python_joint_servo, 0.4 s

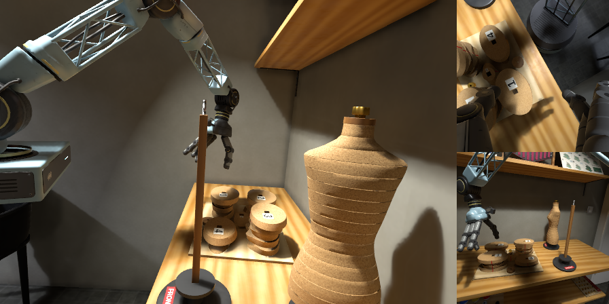R joints -7 42 20 90 -17 69 -92, 679 212 230, -26 -17 -95, -58 82 1, 123, tips 0 -76 177, 30 121 161, 0 70 180, -30 121 161. Torso joints 529. Camera 329 -734 449, 40 90 -17, 92 -40 7
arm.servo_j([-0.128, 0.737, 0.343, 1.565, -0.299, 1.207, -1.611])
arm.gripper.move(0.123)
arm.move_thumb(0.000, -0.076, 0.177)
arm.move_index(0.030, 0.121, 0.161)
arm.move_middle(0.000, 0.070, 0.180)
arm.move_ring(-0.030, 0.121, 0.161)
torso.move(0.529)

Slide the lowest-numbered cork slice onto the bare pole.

arm.servo_j([-0.195, 0.893, 0.318, 1.375, -0.441, 1.421, -1.790])
arm.gripper.move(0.133)
arm.move_thumb(0.000, -0.079, 0.176)
arm.move_index(0.030, 0.124, 0.157)
arm.move_middle(0.000, 0.077, 0.178)
arm.move_ring(-0.030, 0.124, 0.157)
